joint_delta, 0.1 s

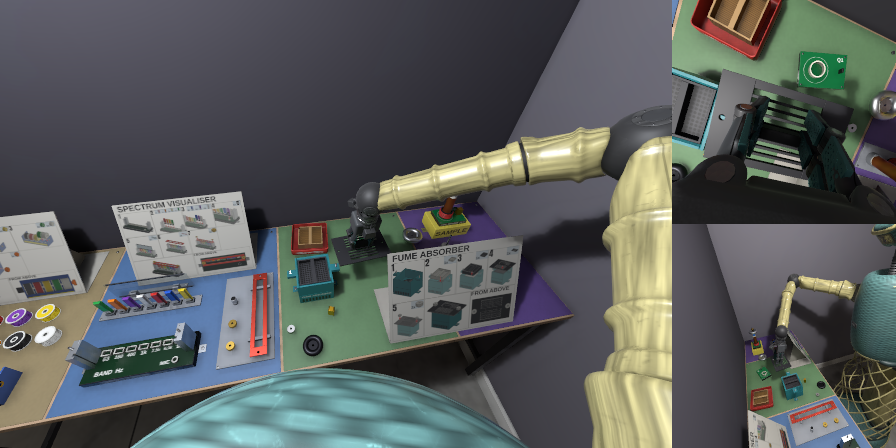R joints 105 27 55 110 -102 -53 -114, 712 -15 177, 23 8 -97, 35 -94 0, 49. Torso joints 826. Base. Head 6 46. Camera 130 7 844, 69 7 -72, 10 -99 0

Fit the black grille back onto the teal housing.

R513468519515511479549490 B500500500 E501500
